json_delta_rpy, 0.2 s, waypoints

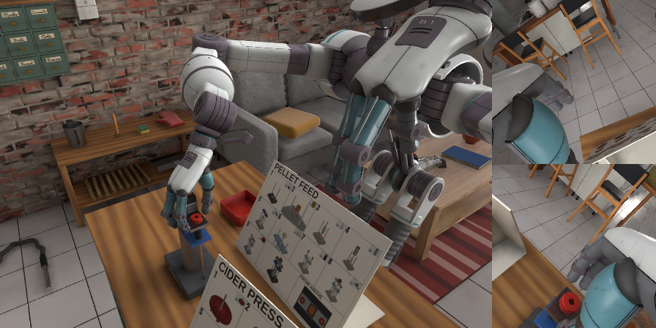R 780 104 250, 0 1 -100, 93 35 0, 56, tips 21 20 153, 34 96 155, 9 96 154. L 679 523 576, 0 0 -100, -98 -19 0, 119, tips 21 14 152, 30 -130 154, 6 -130 154. Base. Camera 989 773 793, -40 -76 -51, -87 48 -3

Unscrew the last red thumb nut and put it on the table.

{"right": {"position": {"x": 10.1, "y": 2.5, "z": 0.7}, "rotation": {"roll": 0.1, "pitch": 0.2, "yaw": -11.3}, "thumb": {"thumb_x": 0.1, "thumb_y": 0.4, "thumb_z": 0.1}, "index": {"index_x": 0.3, "index_y": 0.3, "index_z": 0.5}, "middle": {"middle_x": 0.0, "middle_y": -0.4, "middle_z": 0.0}}, "left": {"position": {"x": 0.0, "y": -0.3, "z": -0.6}, "rotation": {"roll": -0.2, "pitch": 0.2, "yaw": -0.3}}, "base": {"forward": -0.5, "left": 0.3, "turn_left": 0.0}}
